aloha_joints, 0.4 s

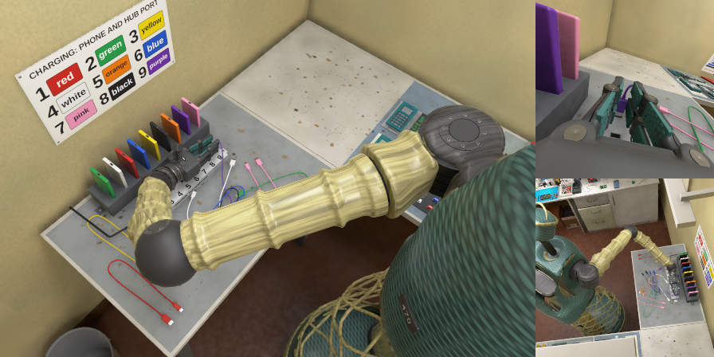R joints 77 -8 -49 85 -8 -58 -44, 450 -673 72, -76 -63 -14, -64 77 0, 15. Torso joints 806. Camera 506 108 1117, -17 -51 -84, -98 20 7
[1.347, -0.132, -0.861, 1.479, -0.134, -1.013, -0.775, 0.14, 0.806]

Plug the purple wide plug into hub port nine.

[1.374, -0.130, -0.843, 1.492, -0.123, -0.982, -0.784, 0.11, 0.806]
